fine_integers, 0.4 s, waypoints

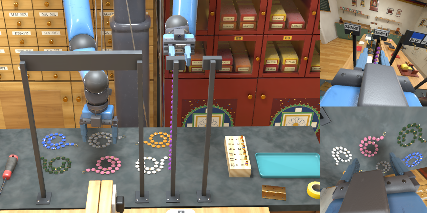R 578 -127 120, 0 0 -100, -17 -99 0, 91. L 650 125 446, 100 -6 0, -6 -100 0, 34. Base. Camera 1995 -48 1213, -82 7 -57, 8 100 1
57834,-12655,11968,-31289,2711,58,9100,65042,12547,44647,21929,-649,21898,3448,0,0,0

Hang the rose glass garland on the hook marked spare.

59222,-15103,10870,-30452,7469,-48,8502,61908,20697,43070,21892,-628,21937,3448,-3,-6,-2
